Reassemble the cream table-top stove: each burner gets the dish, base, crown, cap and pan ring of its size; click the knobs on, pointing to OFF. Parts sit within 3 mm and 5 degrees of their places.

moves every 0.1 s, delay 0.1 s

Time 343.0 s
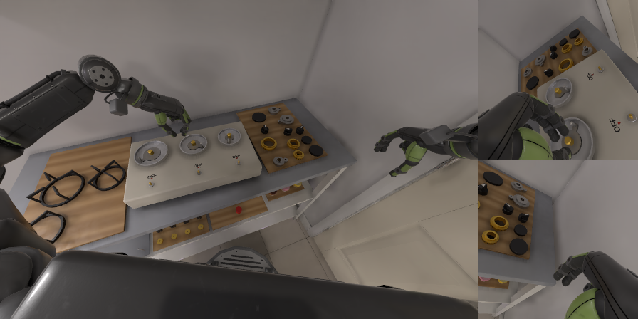C553 R604587318500600500509500600067t515506624i524588625m506588625r490540566l478539560e635540224 L449590344499600498413498450013t515467624i524439625m506439625r490460566l479461559e379557283

L460495490500467500500
L460495489500468500500
L460495489501468500500
L460496490501468500500
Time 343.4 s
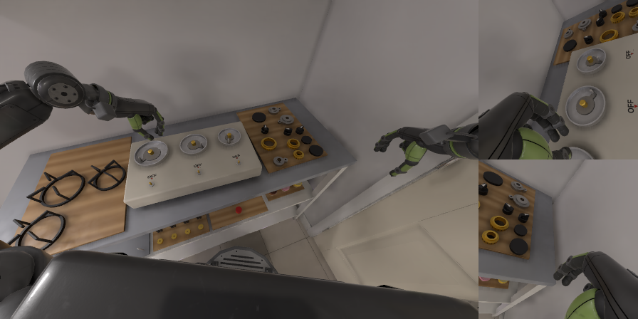C553 R604588318500600500509500600067t515506624i524588625m506588625r490540566l478539560e635540224 L432588339500600499447499415013t515467624i524439625m506439625r490460566l479461559e371552265

L462497490501470500500
L470498492500475500500
L479499495500483500500
L489499497500490501500
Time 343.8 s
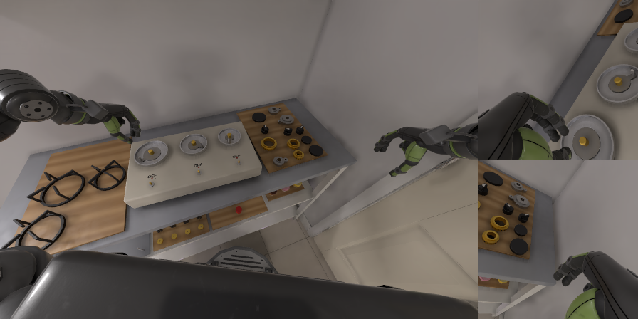C553 R604587318500600500509500600067t515506624i524588625m506588625r490540566l478539560e635540224 L417587336501600500485500401013t515467624i524439625m506439625r490460566l479461559e368548252

L495500499
hold
hold
hold
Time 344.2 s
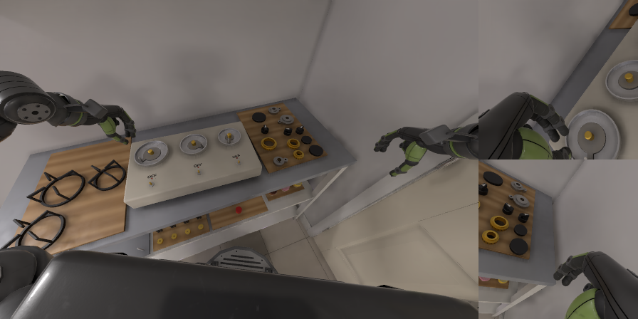C553 R604587318500600500509500600067t515506624i524588625m506588625r490540566l478539560e635540224 L415587335500600500491500400013t515467624i524439625m506439625r490460566l479461559e368548250

hold
hold
L501498500
hold
L501499500
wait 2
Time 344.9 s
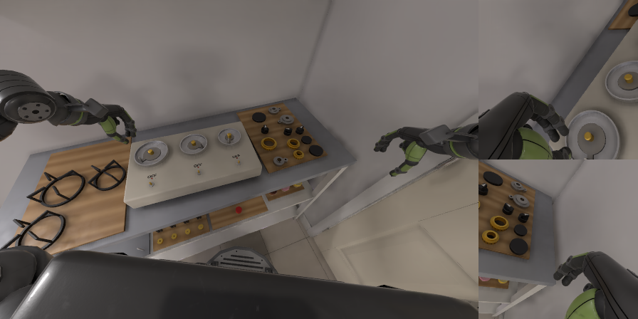C553 R604587318500600500509500600067t515506624i524588625m506588625r490540566l478539560e635540224 L416587336500600500491500400013t515467624i524439625m506439625r490460566l479461559e368548250

hold
B500499507
B500498518
B501496531
B501494543
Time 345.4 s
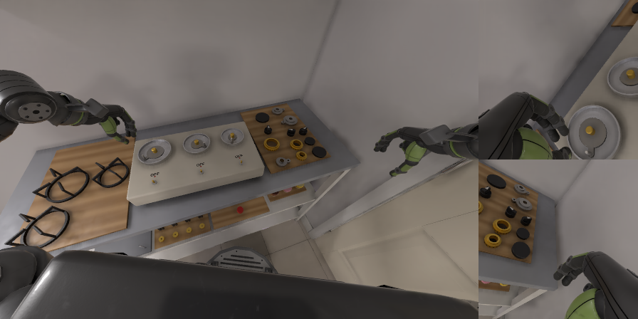C553 R604587318500600500509500600067t515506624i524588625m506588625r490540566l478539560e635540222 L416587335499600500491500400013t515467624i524439625m506439625r490460566l479461559e368548252

B501492554
B501492563
B502491570
B502490575
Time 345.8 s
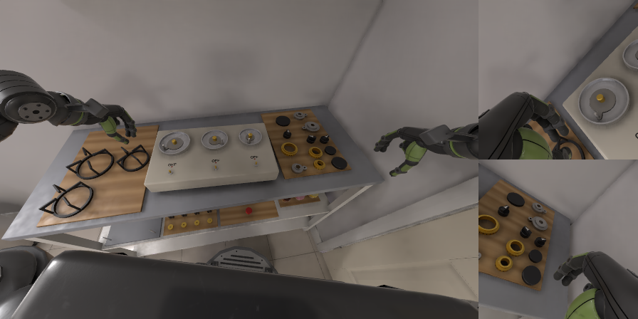C553 R604588318500600500509500600067t515506624i524588625m506588625r490540566l478539560e634540220 L416587335499600500491500400013t515467624i524439625m506439625r490460566l479461559e368548254

B502490576
B502490576
B502490574
B501491569
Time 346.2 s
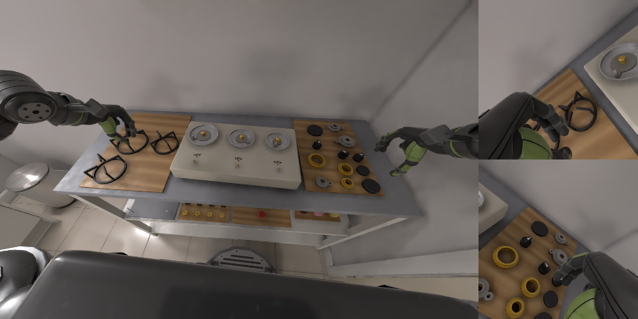C553 R604587318500600500509500600067t515506624i524588625m506588625r490540566l478539560e634540220 L416587335500600500491500400013t515467624i524439625m506439625r490460566l479461559e368548254

B501492563
B501493555
B501494544
B501496532
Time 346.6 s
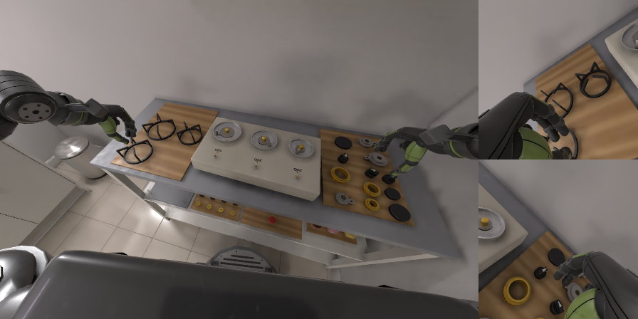C553 R604587318500600500509500600067t515506624i524588625m506588625r490540566l478539560e634540222 L416587335500600500491500400013t515467624i524439625m506439625r490460566l479461559e368548253

B501498519
hold
hold
hold
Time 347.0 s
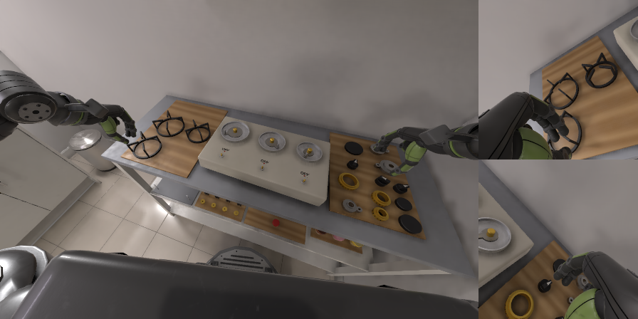C553 R604588318500600500509500600067t515506624i524588625m506588625r490540566l478539560e635540224 L416587335500600500491500400013t515467624i524439625m506439625r490460566l479461559e368548250

hold
hold
R505502505
R511506512
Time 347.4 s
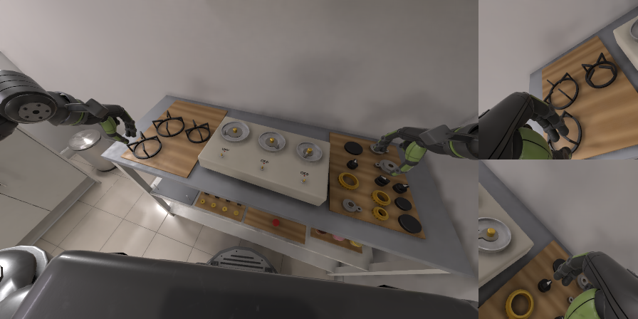C553 R604588318500600500509500600067t515506624i524588625m506588625r490540566l478539560e635540224 L416587335500600500491500400013t515467624i524439625m506439625r490460566l479461559e368548250

R521512523
R531517532500501500500
R537521538
R540522542
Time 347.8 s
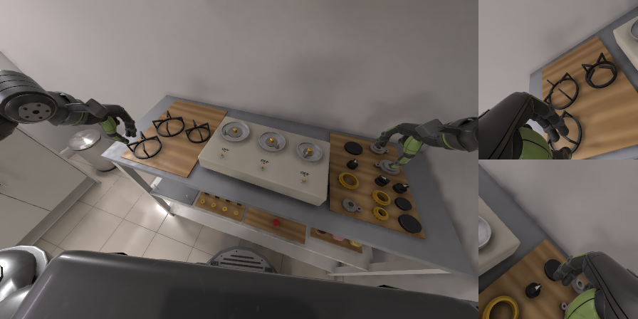C553 R615594329500600500510500599067t515506624i524588625m506588625r490540566l478539560e636551231 L416587335500600500491500400013t515467624i524439625m506439625r490460566l479461559e368548250

R540523543501501499500
R540523543
R540522542501501499500
R540522542
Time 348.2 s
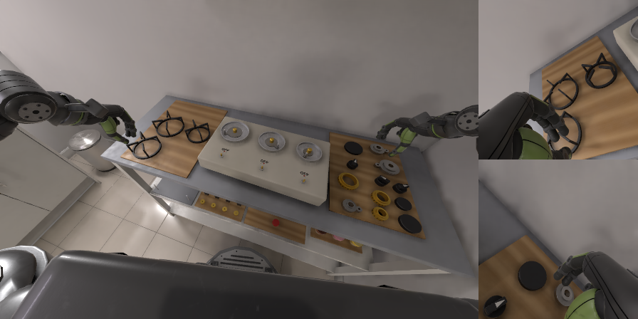C553 R632604347499600500511500599067t515506624i524588625m506588625r490540566l478539560e632570247 L416587335499600500491500400013t515467624i524439625m506439625r490460566l479461559e368548250

R538520540501501499500
R534518536
R525513527
R516507516
